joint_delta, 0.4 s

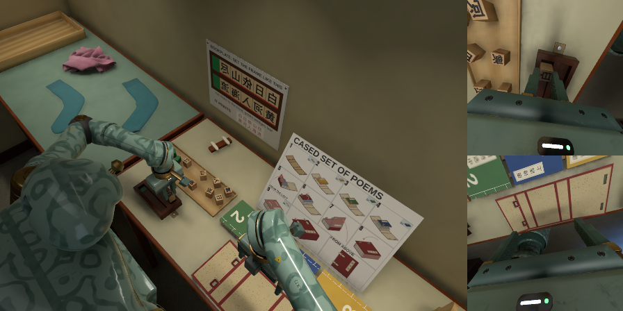R joints 115 59 -87 131 -115 119 -147, 383 -230 215, -1 0 -100, -1 -100 0, 110. L joints 74 50 -73 127 114 -119 24, 402 198 61, -1 0 -100, -100 -1 1, 23. Torso joints 243. Base. Camera 133 -392 994, 45 46 -77, 72 -69 1

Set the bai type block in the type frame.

L476490496490465513491491 B500500500
